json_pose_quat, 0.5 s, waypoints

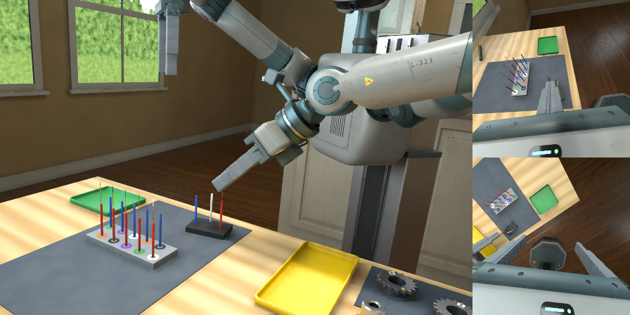R 602 36 299, 0 0 -100, 0 -100 0, 128. L 532 297 107, 50 -50 -71, -71 -71 0, 0. Camera 717 913 323, -31 -92 -25, -95 30 7
{"right": {"position": [0.602, 0.036, 0.299], "rotation": [0.001, 1.000, 0.000, -0.001], "gripper": 0.128}, "left": {"position": [0.532, 0.297, 0.107], "rotation": [0.146, 0.854, -0.352, 0.354], "gripper": 0.000}}

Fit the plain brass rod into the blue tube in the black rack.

{"right": {"rotation": [0.000, 1.000, 0.000, 0.000]}, "left": {"position": [0.533, 0.297, 0.170]}}
